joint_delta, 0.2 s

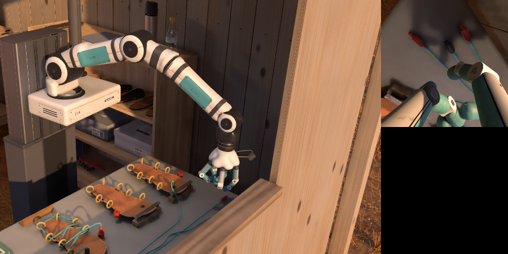R joints -5 60 62 -3 59 108, 742 44 95, -2 -5 -100, -21 -98 5, 37, tips 0 26 108, 19 -6 146, 16 22 108, -16 21 108, -19 -6 147. Torso joints 766. Base. Camera 1317 -1232 975, -44 79 -43, 86 51 7

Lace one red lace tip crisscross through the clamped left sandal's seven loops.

R510562434533490502499t500499499i500500500m500499500r500500500l500500500 B500500500
